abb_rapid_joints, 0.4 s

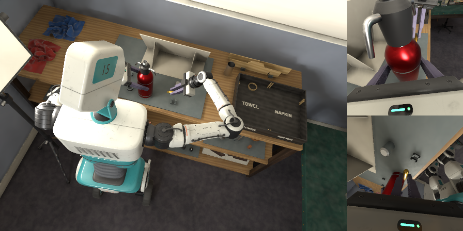R joints 88 75 -93 106 117 -64 -78, 437 -252 118, 8 57 -82, -97 -14 -19, 17. L joints 42 22 -47 106 67 -62 160, 468 -86 126, 19 -80 -56, -97 -23 0, 93. Torso joints 360. Base. Camera -316 -244 1271, 46 -3 -89, 14 -98 10
T_ROB_R: MoveAbsJ [87.5,74.9,-93.3,105.9,117.3,-64.0,-78.4], vmax, fine, tool0;
T_ROB_R: g_MoveTo 16.5;
T_ROB_L: MoveAbsJ [42.1,22.4,-47.5,106.2,67.3,-62.2,160.0], vmax, fine, tool0;
T_ROB_L: g_MoveTo 93.1;
Set_torso [359.5];
Set_base [0.0,0.0,0.0];

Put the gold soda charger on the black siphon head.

T_ROB_R: MoveAbsJ [92.2,73.0,-89.0,109.4,112.6,-69.4,-84.5], vmax, fine, tool0;
T_ROB_R: g_MoveTo 0.1;
T_ROB_L: MoveAbsJ [42.1,22.4,-47.5,106.1,67.3,-62.3,160.0], vmax, fine, tool0;
T_ROB_L: g_MoveTo 83.2;
